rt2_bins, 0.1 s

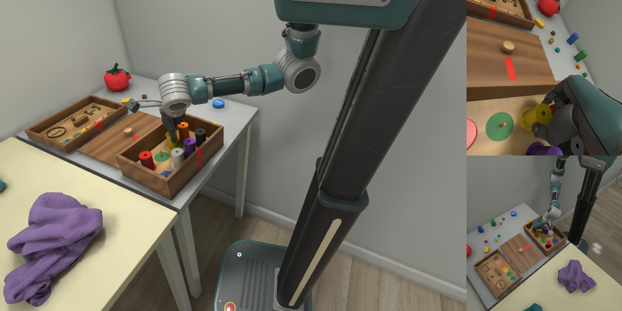R 380 -164 68, -1 0 -100, 53 -85 -1, 18, tips 15 23 124, 15 68 125, 6 45 62, -10 42 56, -22 42 51. Base. Camera 86 416 550, 12 -73 -67, -98 -18 3

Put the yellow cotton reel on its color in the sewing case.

0 128 128 128 128 128 128 243 128 124 129 128 132 129 128 128 128 128 128 128 128 128 128 128 128 128
